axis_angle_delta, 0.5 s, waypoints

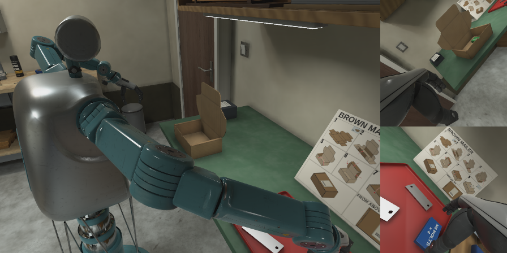R 366 -714 929, 1 0 -100, 99 -14 1, 90, tips 15 -6 124, 21 99 126, 4 99 125. L 388 382 1004, 5 -2 -100, -90 42 -5, 60, tips 15 -10 124, 21 -84 125, 4 -85 125. Base. Camera -89 -862 1496, 50 74 -46, 81 -58 -5

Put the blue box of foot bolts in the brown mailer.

right position: -0.1 -0.6 -1.1; rotation: -0.67 0.13 -0.73 0.7; gripper: 9.0; thumb: 0.0 0.0 0.0; index: 0.0 0.0 0.0; middle: 0.0 0.0 0.0
left position: 0.0 0.0 0.0; thumb: -0.1 0.0 0.0
